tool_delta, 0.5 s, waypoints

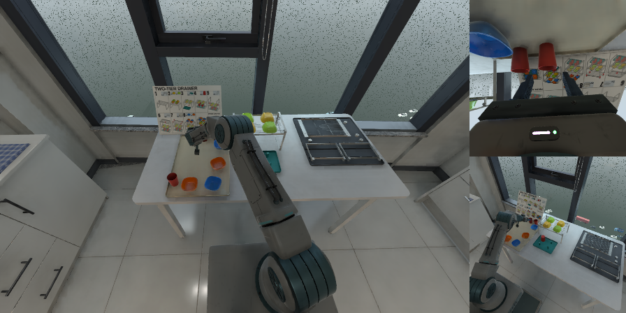R -195 690 792, -2 59 81, -100 1 -4, 60. Base. Camera 790, 0 75 66, 100 0 0

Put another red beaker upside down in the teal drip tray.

R520500565499500501500 B500500500
